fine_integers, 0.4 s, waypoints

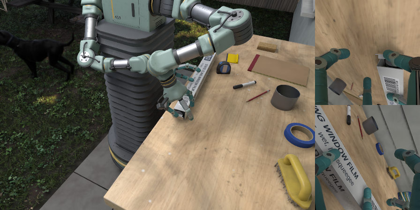R 150 392 92, -28 93 -25, 80 37 48, 112, tips 0 -64 146, 55 32 146, -56 32 147. L 335 443 73, -15 45 -88, 32 -82 -47, 72, tips 0 42 146, 39 -23 146, -39 -23 146. Camera 972 669 693, -66 -37 -66, -49 87 1
15033,39155,9250,-7504,-18770,-12249,11227,0,-6431,14611,5533,3207,14643,-5555,3208,14674,33477,44280,7274,-26104,-4804,930,7235,0,4156,14560,3949,-2302,14633,-3896,-2304,14602

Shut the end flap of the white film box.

14958,39212,8879,-7549,-18833,-12185,11778,0,-6665,14646,5519,3183,14625,-6185,3221,14604,30850,44364,6953,-26010,-4686,1156,7807,0,4932,14742,3968,-2303,14630,-3927,-2312,14605
